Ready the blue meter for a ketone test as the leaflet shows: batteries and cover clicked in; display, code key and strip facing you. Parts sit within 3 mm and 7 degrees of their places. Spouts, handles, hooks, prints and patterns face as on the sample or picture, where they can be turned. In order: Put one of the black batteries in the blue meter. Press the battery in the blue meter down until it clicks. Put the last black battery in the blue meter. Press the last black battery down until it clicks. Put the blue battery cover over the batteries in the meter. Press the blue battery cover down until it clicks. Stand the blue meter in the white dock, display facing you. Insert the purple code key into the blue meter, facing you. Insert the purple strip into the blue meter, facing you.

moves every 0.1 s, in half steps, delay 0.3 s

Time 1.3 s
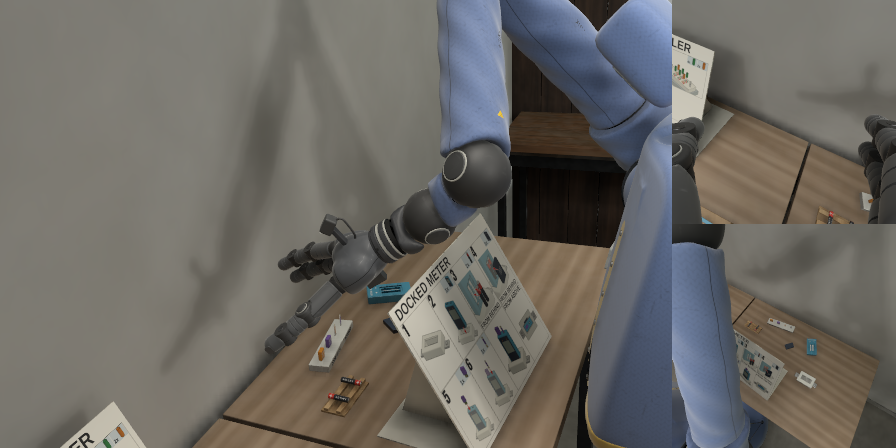C524 R469643498416553514509488599152t500408677i515590678m485590678e551525564

R502498499
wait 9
Re487510510
Re472524522
Re460534530
Re458540531
Re467532523
R503498498
hold
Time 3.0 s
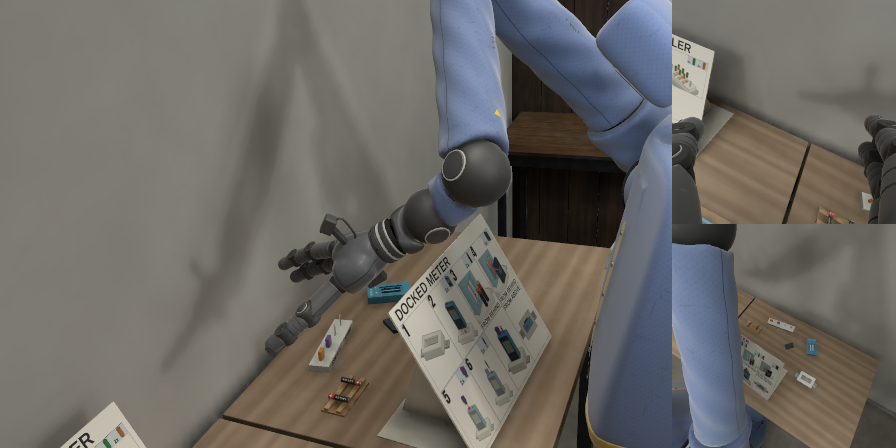C524 R469643498416553514509488599152t500408677i515590678m485590678e546529568

hold
hold
hold
hold
B498495500
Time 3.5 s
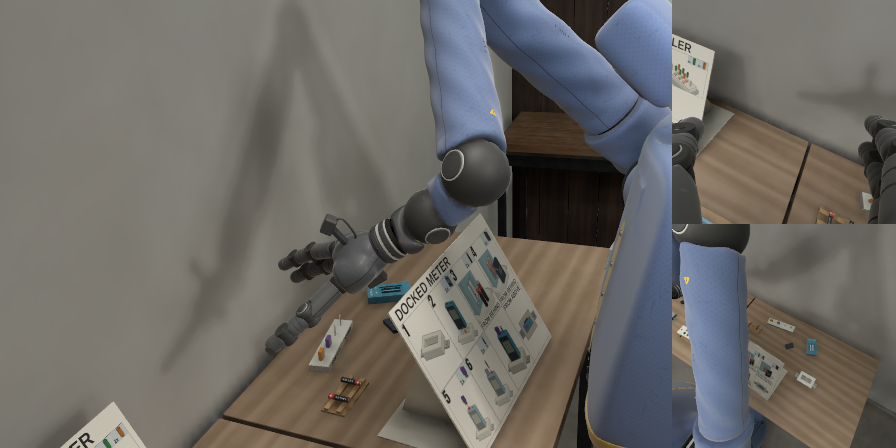C524 R469643498416553514509488599152t500408677i515590678m485590678e542532570

B494485500
B489473500
B485462500
B482453500
B479447500
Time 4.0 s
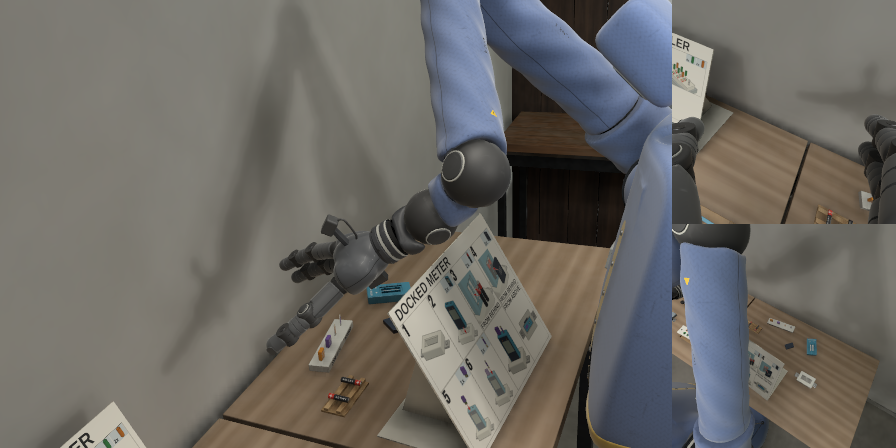C524 R470643499416553514509488599152t500408677i515590678m485590678e544532572

B477442500
B476440500
B476440499
B478444499
B480450500
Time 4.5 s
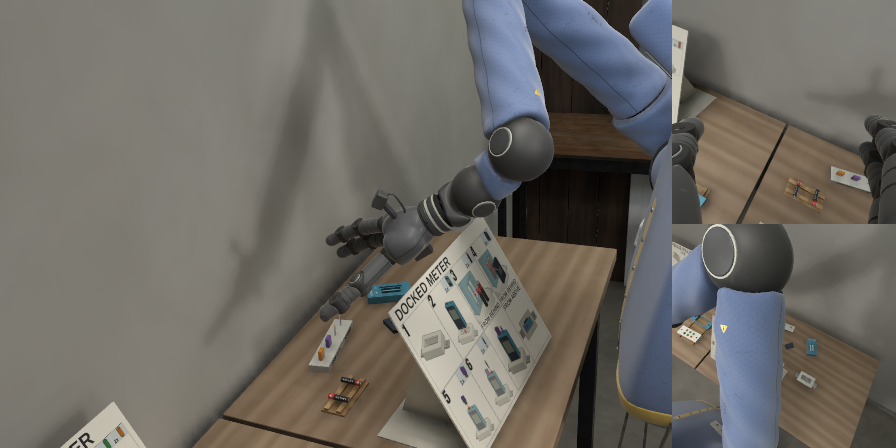C524 R490643520416553514509488599152t500408677i515590678m485590678e563532592

B483458500
B487467499
B492478500
B496490500
hold
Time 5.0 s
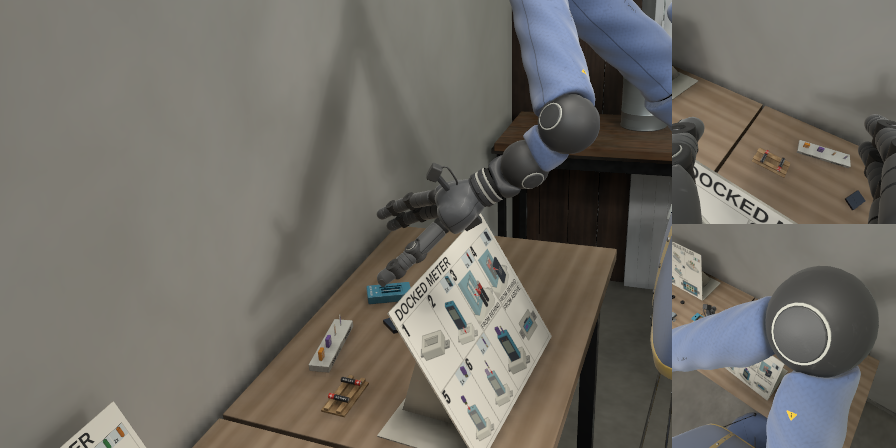C524 R512642542416552514509488599152t500408677i515590678m485590678e585532614

hold
hold
hold
R513482520t500503500i500497500m500497500e537466504
R524468540499502498500t500512500i500489500m500489500e579430506
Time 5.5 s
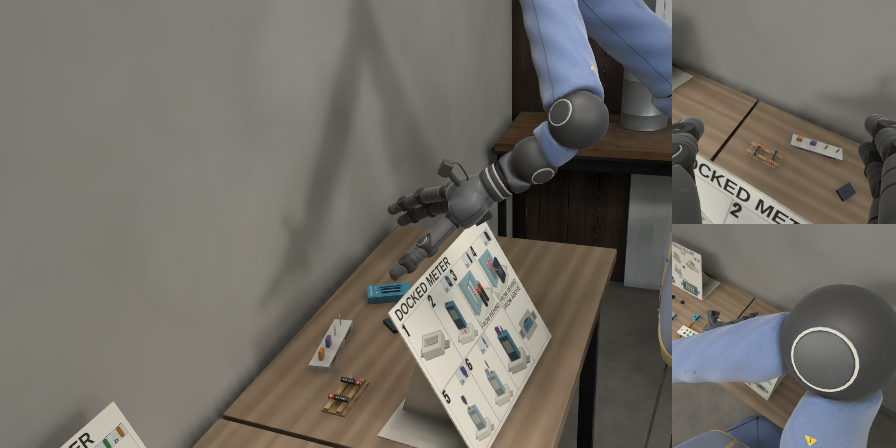C524 R516643546416553514509488599152t500408677i515590678m485590678e589532618

R536456558498510491500i500488500m500488500e591424527
R542454571496516485500t500510499i500489499m500489499e573446556
R541456583493520482500t500508499i500490499m500490499e580448561
R543462589492522481500t500507500i500489500m500489500e578454566
R548464589492522481500t500506500i500488500m500488500e562470578
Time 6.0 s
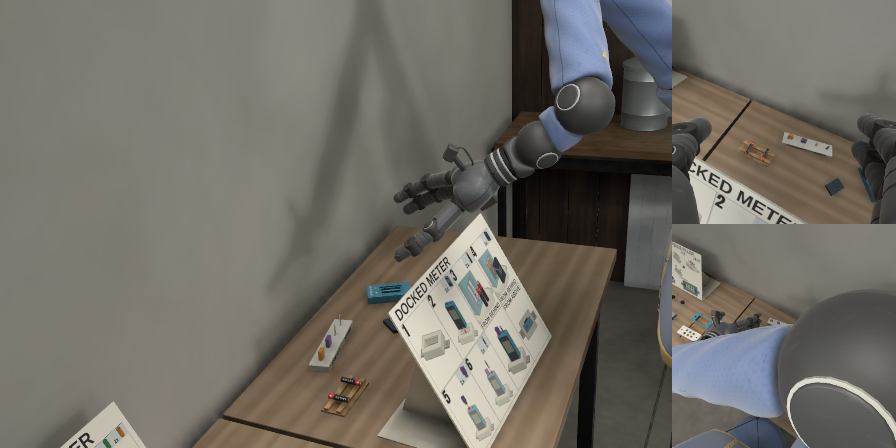C524 R520638554418554517512488599140t500418677i515581679m485581679e603521619

R550468591492522481500t500506500i500488500m500488500e550486591
R548472592493522482500t500507500i500488500m500488500e545494592
R547474593493522482500t500508500i500488500m500488500e544498590
R547476593491524482500t500508500i500488500m500488500e544502590
R548480592491524482500t500509500i500488498m500488498e545506592
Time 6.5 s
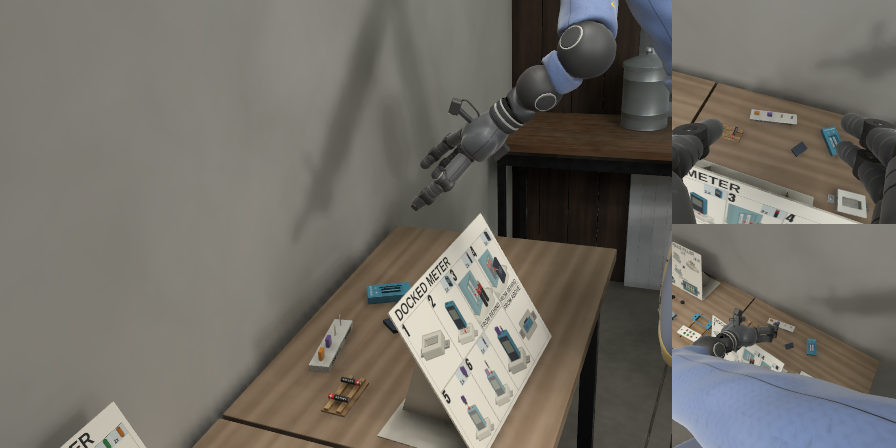C524 R533628578431567526529492595113t500428677i515564678m485564678e622510639

R548482592491522482500t500509500i500488493m500488493e547512591
R549482594489522483500t500510500i500488488m500488488e551514592
R549486594490524485500t500510500i500487484m500487484e567506577
R551488595490524485500t500510498i500489488m500489488e582498560
R549488594489522486500t500512491i500490494m500490494e578508568
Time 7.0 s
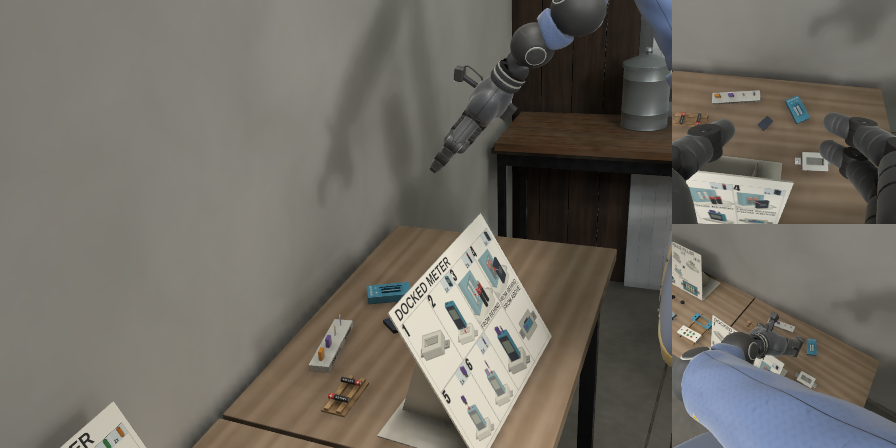C524 R546623604448579532546495589083t500441677i515546676m485546676e635510664

R549488594487522487500t500512486i500491498m500491498e565522581
R548492595486522486500t500512484i500494499m500495499e558532585
R546494596486522486500t500511490i500495500m500495500e558536582
R549496597487522487500t500508495i500495500m500495500e558540579
R549498594488522489500t500507499e560544575
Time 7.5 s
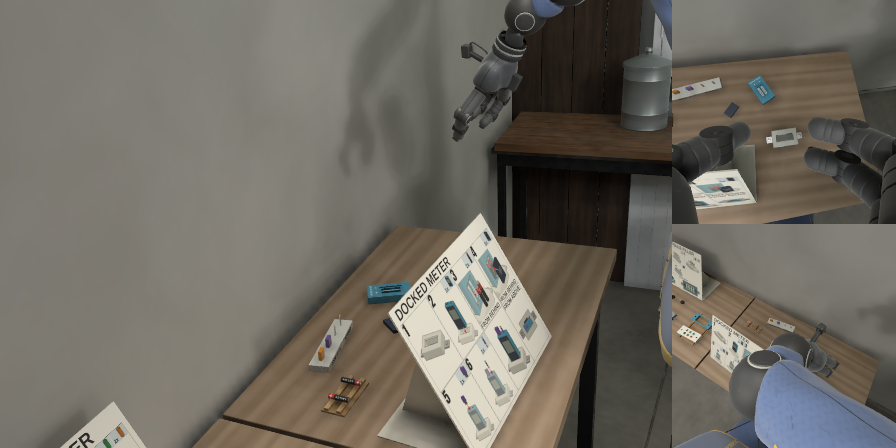C524 R559620630465588531562498578048t500458669i515529660m485529660e655513684

R550500591488522489500t500505500e559548573
R546504586487520490500t500506500e555548566
R539506571492514493500t500503499
R530506553t500505498i500497499m500497499
R516504526t500501500i500499500m500499500
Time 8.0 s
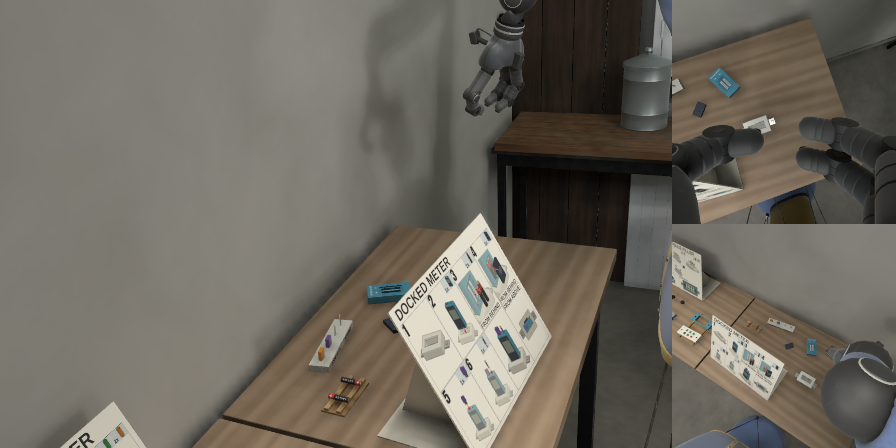C524 R573620656480595523576500565028t500471659i515522660m485522660e672524705

Rt500503499i500497499m500497499
Rt500501501i500501500m500501500
hold
hold
hold
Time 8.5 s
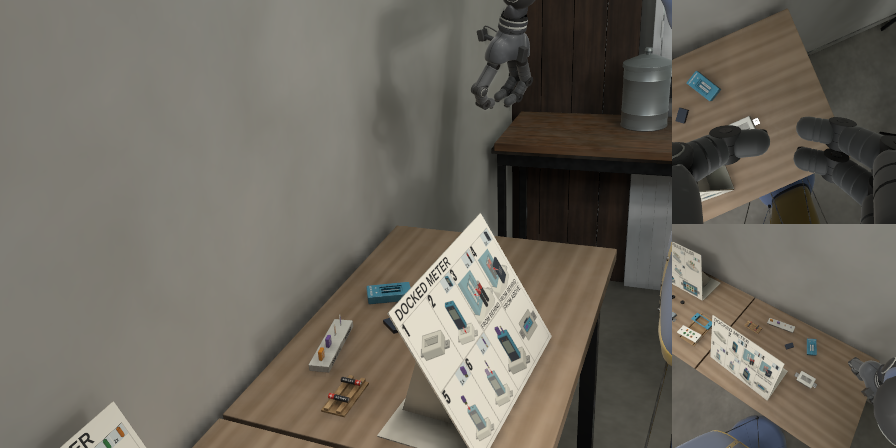C524 R579621668484597520580501560021t500476658i515520660m485520660e681530714

R503496497
R505494496
hold
hold
hold
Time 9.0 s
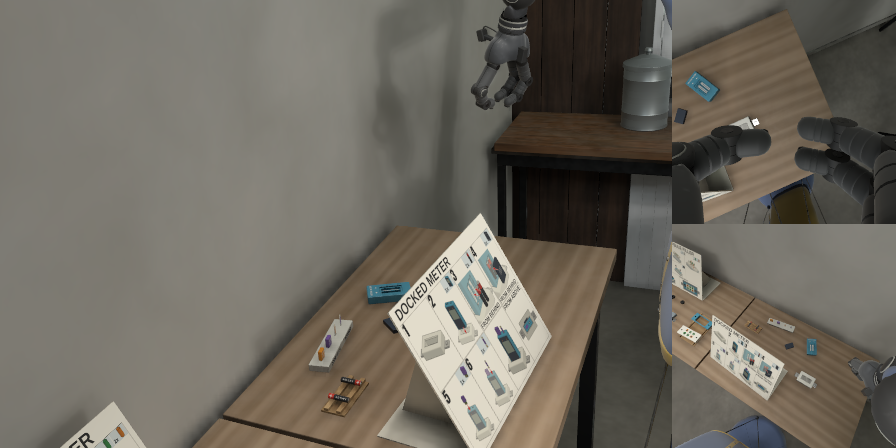C524 R579621669484596521580500560021t500477659i515521660m485521660e680530714

R500500497
R502506496e503510503
R502514496e502520503
R502522496e502530503
R500530497e502538506
R500538497e501544507
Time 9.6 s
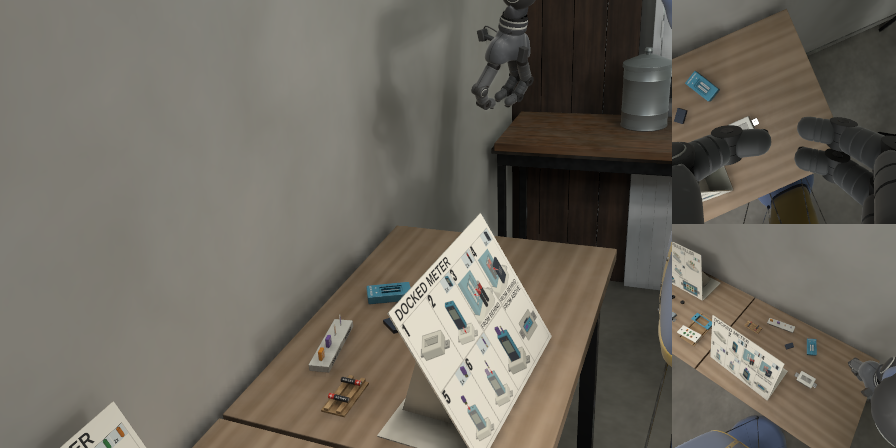C524 R579622668484596521580500560021t500477659i515521660m485521660e681530714

R500546497e499548508
R502546496e499550508
R502540496e501548507
R502536496e502546506
R502536496e502546506
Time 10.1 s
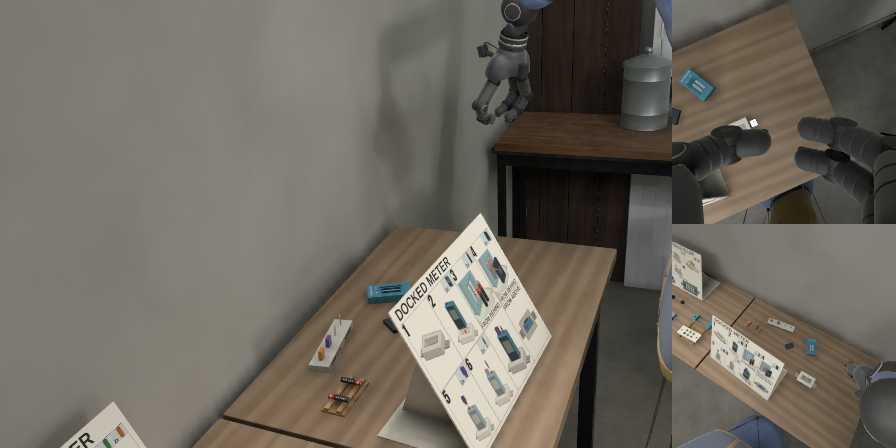C524 R579632668484596521580500560021t500477659i515521660m485521660e680539714

R503540498e502548506
R502540499e502546506
R500538497e501544504
R500536497e501544504
R502534496e502544506
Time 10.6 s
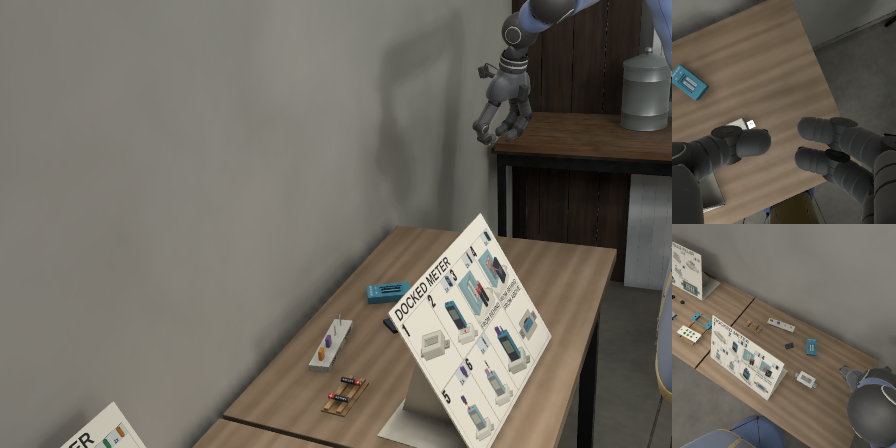C524 R579643668484596521580500560021t500477659i515521660m485521660e680551714

R502534496e502544506
R500536497e501544504
R500536497e502546503
R500538497e504548505
R502542496e502548506
